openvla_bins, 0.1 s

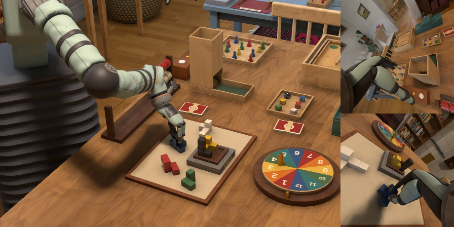R 21 77 1728, 5 85 53, 59 41 -70, 9, tips 13 23 105, 13 52 106, 5 36 62. L 40 -392 1933, 4 84 53, -96 19 -22, 81, tips 13 10 103, 18 -89 104, 3 -89 105. Base. Camera 1038, -5 -84 -53

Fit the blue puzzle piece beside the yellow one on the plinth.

128 128 128 128 128 128 0 128 133 127 129 124 126 128 128 127 128 128 128 128 128 128 255 128 128 128 128 128 128 128 128 128 128 128 128
